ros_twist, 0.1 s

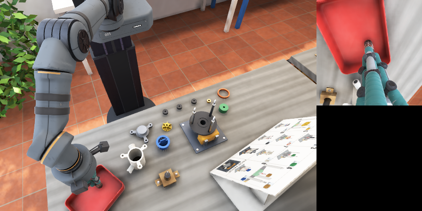R 644 -249 910, 0 0 -100, -50 -86 0, 6. Base. Camera 894 -88 1581, -55 20 -81, 39 92 -4

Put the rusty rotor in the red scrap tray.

twist: {linear: {x: 0.000, y: -0.002, z: -0.007}, angular: {x: 0.00, y: -0.02, z: 0.00}}
gripper: {position: 0.020}
cmd_vel: {linear: {x: 0.000, y: 0.000}, angular: {z: 0.00}}
